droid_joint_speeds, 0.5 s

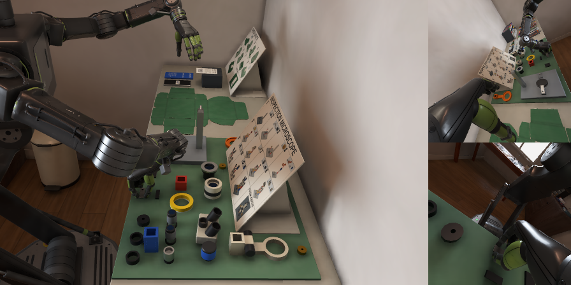R joints 71 36 -104 89 108 -82 -120, 343 -167 24, 0 -1 -100, -98 20 0, 3, tips 15 33 124, 16 58 125, 6 44 70, -10 40 62, -21 40 56. L joints 76 49 -50 61 109 -88 -61, 567 313 312, 6 -17 -98, -31 93 -18, 96, tips 15 12 123, 21 -106 124, 4 -106 125, -13 -107 122, -28 -104 102. Torso joints 440. Base. Camera 322 -1031 778, 23 81 -54, 97 -24 6

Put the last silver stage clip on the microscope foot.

[0.06, 0.04, 0.04, 0.08, 0.03, -0.05, 0.07, 1.00, 0.000, 0.000, 0.000, 0.000, 0.000, 0.000, 0.000, 0.000, -0.006, 0.000, 0.001, -0.008, -0.002, 0.002, -0.007, 0.00, 0.00, 0.00, 0.00, 0.00, 0.00, 0.00, 0.00, 0.000, 0.000, 0.000, 0.000, 0.000, 0.000, 0.000, 0.000, 0.000, 0.000, 0.000, 0.000, 0.000, 0.000, 0.000, 0.000, 0.000, 0.000, 0.000]
